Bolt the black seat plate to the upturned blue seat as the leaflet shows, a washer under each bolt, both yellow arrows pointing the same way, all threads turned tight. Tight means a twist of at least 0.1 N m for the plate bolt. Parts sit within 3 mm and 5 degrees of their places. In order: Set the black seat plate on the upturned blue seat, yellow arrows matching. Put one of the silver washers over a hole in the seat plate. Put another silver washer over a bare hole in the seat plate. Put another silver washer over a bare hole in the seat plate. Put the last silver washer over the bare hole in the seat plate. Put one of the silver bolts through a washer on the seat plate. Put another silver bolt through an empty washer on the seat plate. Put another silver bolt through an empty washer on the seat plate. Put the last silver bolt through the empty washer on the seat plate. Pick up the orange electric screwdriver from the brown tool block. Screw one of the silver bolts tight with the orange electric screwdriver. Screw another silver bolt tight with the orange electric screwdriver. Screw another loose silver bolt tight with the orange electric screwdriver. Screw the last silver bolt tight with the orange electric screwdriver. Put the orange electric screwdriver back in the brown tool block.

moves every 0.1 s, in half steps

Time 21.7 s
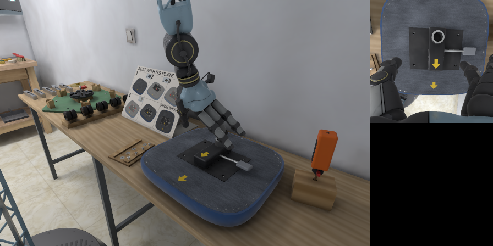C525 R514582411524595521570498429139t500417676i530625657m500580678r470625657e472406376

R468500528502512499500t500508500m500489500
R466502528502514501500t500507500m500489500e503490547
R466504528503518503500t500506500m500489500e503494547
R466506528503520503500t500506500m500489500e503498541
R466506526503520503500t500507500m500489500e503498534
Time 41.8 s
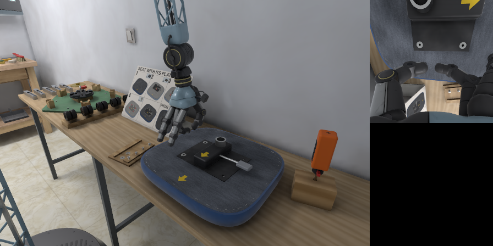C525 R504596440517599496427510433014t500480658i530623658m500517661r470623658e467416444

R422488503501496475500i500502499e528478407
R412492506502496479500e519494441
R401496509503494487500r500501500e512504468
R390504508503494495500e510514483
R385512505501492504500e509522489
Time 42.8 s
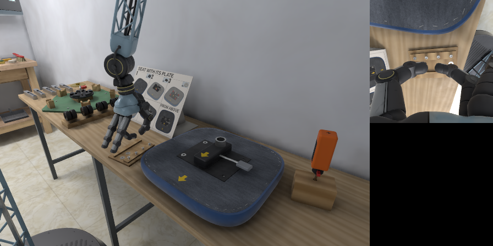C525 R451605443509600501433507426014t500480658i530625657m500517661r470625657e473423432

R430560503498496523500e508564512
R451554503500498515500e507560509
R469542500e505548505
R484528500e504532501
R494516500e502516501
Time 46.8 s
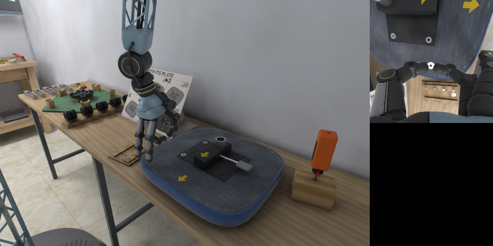C525 R487595422529596505435523428009t500482659i530609668m500514660r470611668e477416402

R611480467497508497500
R612484471498508499500
R615486474497506503500
R616488476496506509500
R617490480496506516500
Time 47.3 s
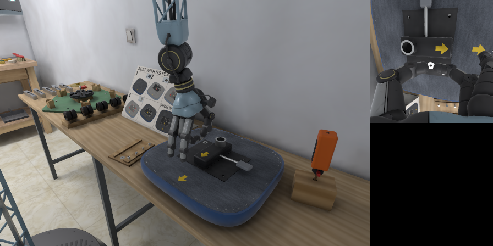C525 R516591415526597501429519432009t500482659i530609668m500514660r470611668e475411405

R614490483496506522500
R608492486495506526500e497540594
R603492490495504528500e503558570
R594498486493504527500e508572543
R584508487494502524500e514588521
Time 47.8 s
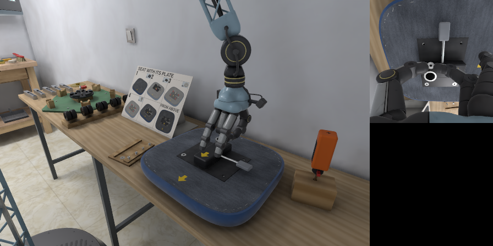C525 R542590411503600496424499435009t500482659i530609668m500514660r470611668e476423424

R574516490495502520500
R550534494499500513500
R522554498
R501558498500500500500
R498542501
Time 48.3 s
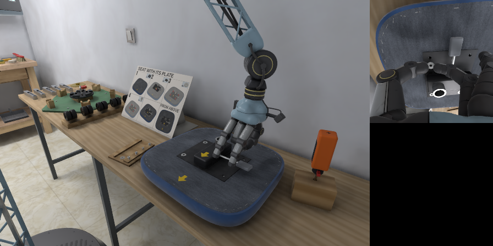C525 R550600410494600495424492435009t500482659i530609668m500514660r470611668e479443423

R498522501
hold
hold
hold
R500512500
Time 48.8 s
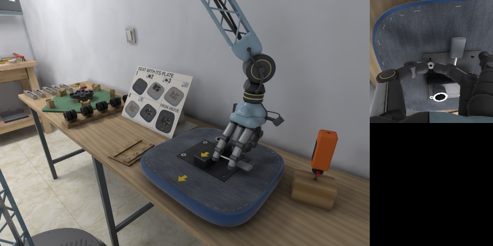C525 R550602410494600495424493435009t500482659i530609668m500514660r470611668e479445423

R498526501
R498534499
R498530501
R500520500
R500512500
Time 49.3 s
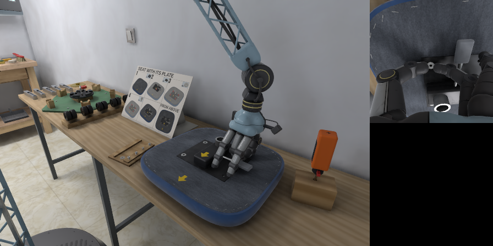C525 R549609410494600495424492435009t500482659i530609668m500514660r470611668e479452423

hold
hold
hold
hold
Rt500501499m500498500
Rt500499500m500499500
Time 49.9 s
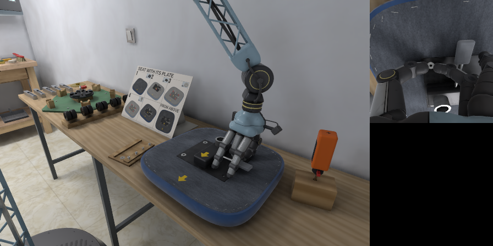C525 R550610410494600495424493435009t500482658i530609668m500514661r470611668e479452423

Rm500501500
hold
Rt500498500m500502500
Rm500502500
Rt500498500m500502500
hold
R500492500
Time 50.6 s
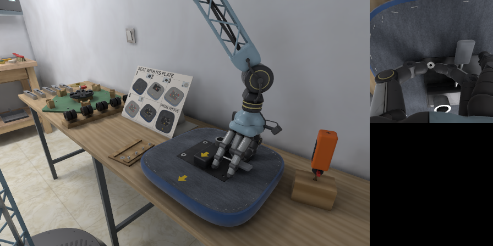C525 R550610410494600495424493435013t500480658i530609668m500516661r470611668e479452423

R500480500
R500460500i500506496m500501500r500505496
R498442501t500501500i500509494r500509493
R485428504499500498500i500512492m500500499r500511492
R461426509501500496500i500510493r500509493
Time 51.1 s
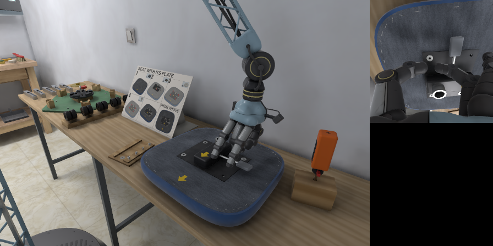C525 R549599410495600495424493435014t500480658i530618663m500517661r470618662e478441424

R437440513503500489500t500501499i500506495
R427464514503498481500i500503497r500502498
R421482516503498474500r500504496
R417490517505496472500r500505496
R411494516505496472500i500503497
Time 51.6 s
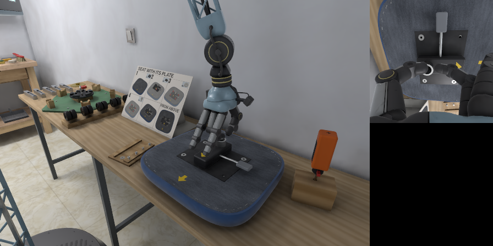C525 R531590414514599498426509434013t500481658i530620661m500517660r470622660e474415422

R405496516505494472500
R398498520504494476500r500501499
R392500524503492482500i500503497
R389504527504492493500
R389508527504492499500i500503497
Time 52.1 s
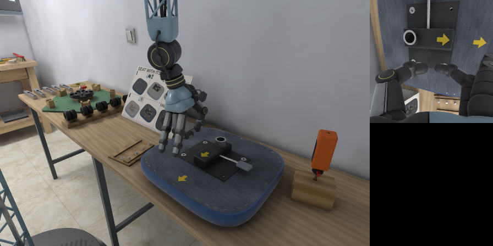C525 R505589420532595502433524430013t500481658i530618663m500517660r470625657e475409404

R389512525503492503500i500506494
R390516522502490506500i500507494
R390520524501492510500
R390522524500492515500
R391526526499492519500
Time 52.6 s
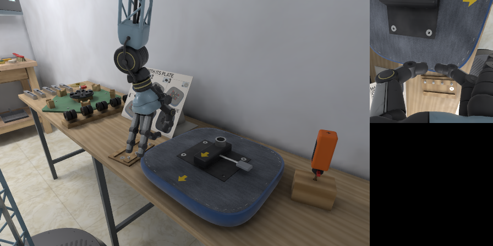C525 R477593426526597505437521425013t500481658i530624658m500517660r470625657e476414403

R394530523498492521500e503528549
R396538523496494522500e503534563
R399544524494494522500e502542568
R405552524492494523500
R412558520493496521500
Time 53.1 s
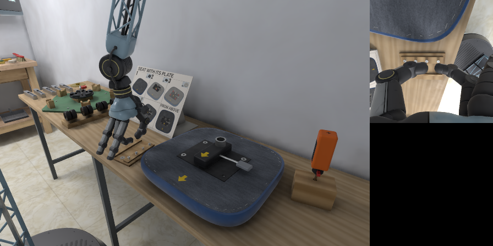C525 R450603433507600503439506421013t500481658i530624657m500517660r470625657e477424418

R428558516496498514500
R447554511496500507500
R469542507
R483530505501500502500
R492514502
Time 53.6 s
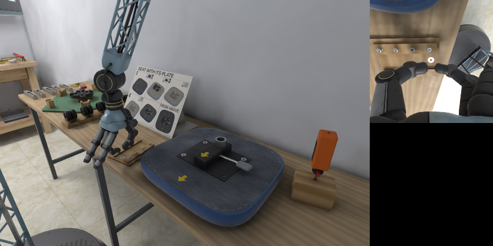C525 R438616436500600500439500421013t500481658i530624657m500517660r470625657e478439425

hold
hold
hold
R501512502t500497500m500503500
R501526502
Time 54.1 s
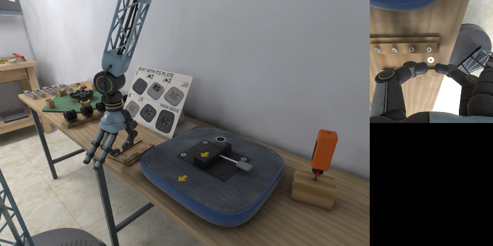C525 R437617436500600500439500421013t500481658i530624657m500517660r470625657e478440424

R499534502
R498532501
R500524500
R502512499
R500504500
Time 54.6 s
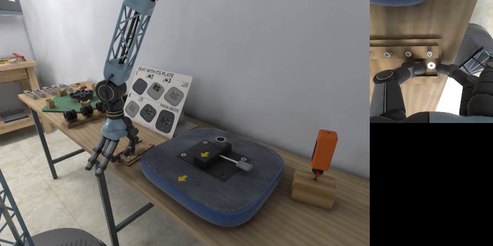C525 R438624436500600500439500421018t500478658i530624657m500520660r470625657e478447424

hold
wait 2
Rt500505500m500497500
Rt500506500m500495500
hold
Rt500504500m500495500
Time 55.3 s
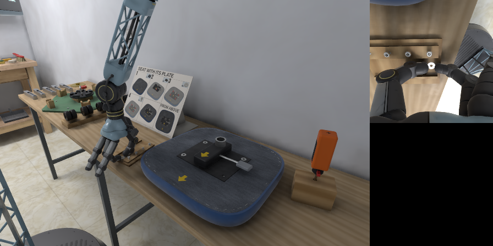C525 R437624436500600500439500421011t500482658i530624657m500516660r470625657e478447424

Rt500499500m500499500
Rt500500499i500498502m500497498r500497503
R500496500i500496504r500495505
R500488500t500502499i500494505m500496498r500494505e497486511
R505474496m500497499r500495504e498468507
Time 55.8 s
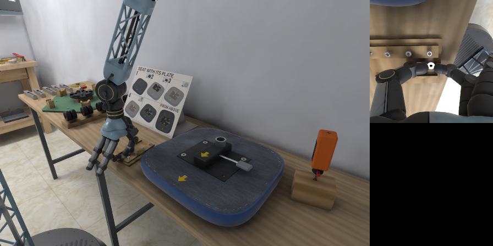C525 R437623436500600500439500421011t500482658i530622659m500515660r470622660e478446425

R512460492i500496503r500496503e498456499
R531448483501496496500i500495503r500495504e500442479
R552440471504490491500i500495504r500495504
R568444462504480484500i500495504
R579452457502464477500
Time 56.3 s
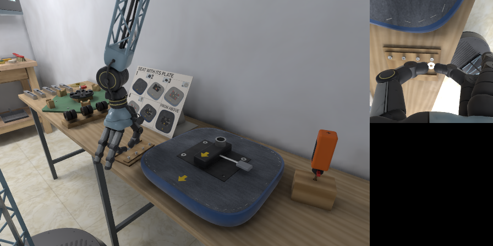C525 R447610431506600502445505417010t500482658i530614666m500516660r470614666e478432418

R578464460499454475500
R575472463497448476500i500500499r500501499
R571476464492448477500e493476510
R566480463488446480500i500500499r500500499e490478530
R566482467485446483500i500499501r500498501e488480539
